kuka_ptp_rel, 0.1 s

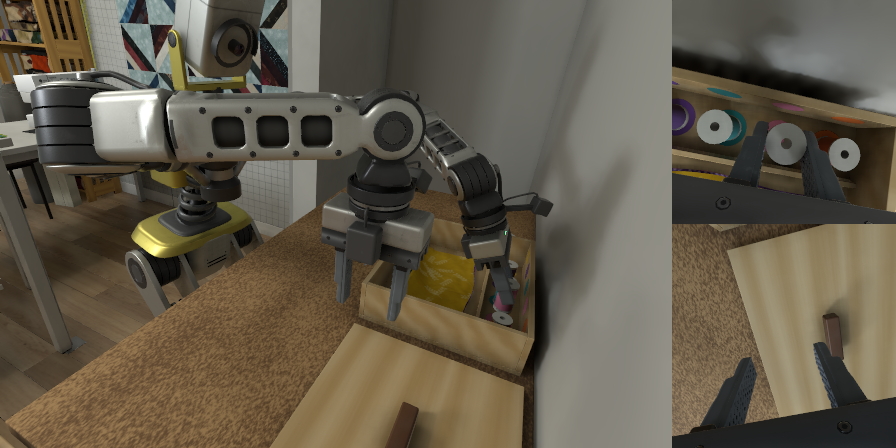R joints 110 27 -103 67 -72 93 -61, 546 -172 967, 0 0 -100, 98 17 0, 55. L joints 100 12 -113 57 85 -63 60, 662 108 876, 46 9 -88, 17 -98 -1, 30. Torso joints 313. Base. Camera 714 -485 1241, -52 73 -44, 80 60 5

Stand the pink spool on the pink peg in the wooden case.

L: PTP_REL {A1 -0.30, A2 -0.03, A3 -0.03, A4 -0.21, A5 -0.14, A6 0.22, A7 -0.05}
L: GRIP(24.1)
